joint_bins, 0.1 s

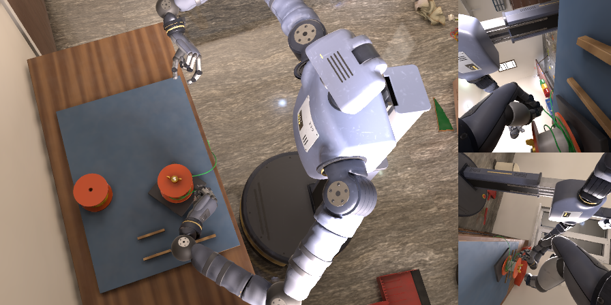R joints 64 77 -75 93 -28 83 15, 437 -287 1010, 40 75 -53, -86 51 8, 37, tips 15 21 124, 24 72 126, 6 73 126, -10 40 66, -22 39 60. L joints 45 42 -64 88 -49 73 15, 441 55 891, 22 -88 -43, 96 26 -4, 0, tips 17 -47 124, 25 -52 126, 7 -47 125, -10 -43 56, -22 -41 51. Torso joints 714. Base. Camera 429 506 2355, -7 -36 -93, -99 15 1

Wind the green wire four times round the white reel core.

128 128 128 128 128 128 128 96 128 128 128 128 128 128 128 128 128 128 128 128 128 128 128 126 130 131 123 132 127 126 0 128 128 128 128 128 128 128 128 128 128 128 128 128 128 128 128 128 128 128
